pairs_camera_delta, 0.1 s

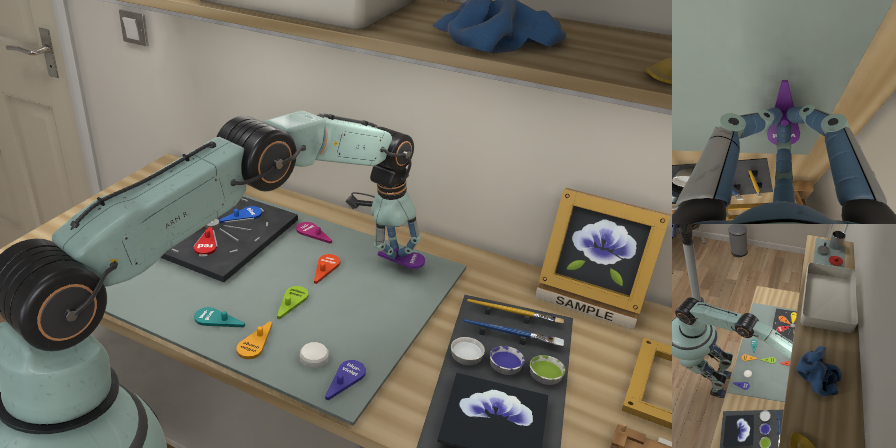R 130 57 1516, 10 82 57, 76 -44 49, 8, tips 0 -11 145, 11 6 145, -10 6 145. Base. Camera 912, 1 -84 -54

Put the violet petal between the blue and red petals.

position x=-26 y=-16 z=-2 rotation rx=+5.5 ry=+2.7 rz=-2.6 grip=-8 thumb thumb_x=+0 thumb_y=+6 thumb_z=-3 index index_x=-9 index_y=-5 index_z=-5 middle middle_x=+7 middle_y=-4 middle_z=-4 | base forward=+0 left=+0 turn_left=+0.0
